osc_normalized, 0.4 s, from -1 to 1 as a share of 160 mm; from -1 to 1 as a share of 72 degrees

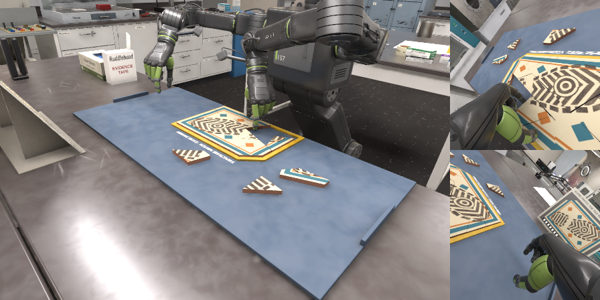R 482 -216 83, 1 1 -100, 88 48 1, 30, tips 15 15 125, 15 78 125, 6 44 74, -10 40 66, -22 39 60. L 350 75 30, -6 -12 -99, -47 -87 14, 41, tips 14 -8 124, 15 -82 126, 6 -46 63, -10 -43 56, -22 -42 51. Base. Camera 951 663 399, -56 -66 -49, -77 63 2

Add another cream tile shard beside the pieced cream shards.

[0.002, 0.004, 0.000, 0.000, 0.000, 0.000, 0.37, 0.000, 0.000, 0.000, 0.000, 0.000, 0.000, 0.000, 0.000, 0.000, 0.000, 0.000, 0.000, 0.000, 0.000, 0.000, 0.005, 0.016, 0.086, 0.000, 0.000, 0.000, 0.27, 0.000, -0.027, 0.002, 0.000, 0.000, 0.000, 0.000, 0.000, 0.000, 0.000, 0.000, 0.000, 0.000, 0.000, 0.000, 0.000, 0.000, 0.000]
